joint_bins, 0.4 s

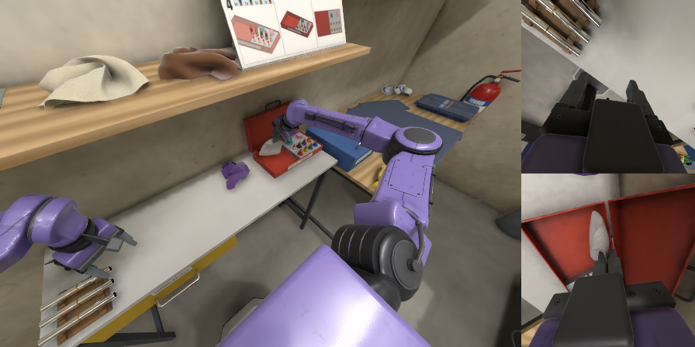R joints 124 79 50 91 -73 -63 -61, 583 -501 132, 51 0 -86, 86 0 51, 7. L joints 108 48 73 112 70 100 -118, 457 160 131, 0 0 -100, 50 -86 0, 74. Torso joints 732. Base. Head -38 48. Camera 112 -49 616, 53 -41 -74, -62 -79 0

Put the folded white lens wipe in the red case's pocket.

122 143 122 144 100 156 129 14 128 128 128 128 128 128 128 200 128 128 128 128 128 128
